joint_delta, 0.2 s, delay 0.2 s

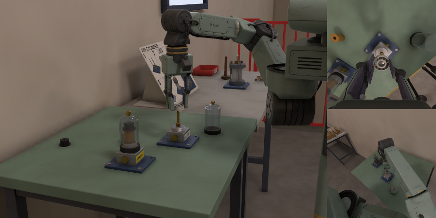R joints 65 112 -62 124 -55 99 -70, 552 33 129, 0 0 -100, -68 -73 0, 36. Torso joints 580. Base. Camera 41 1046 434, 47 -84 -28, -88 -48 -2

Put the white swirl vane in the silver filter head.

R502471451545451463513493 B500500500
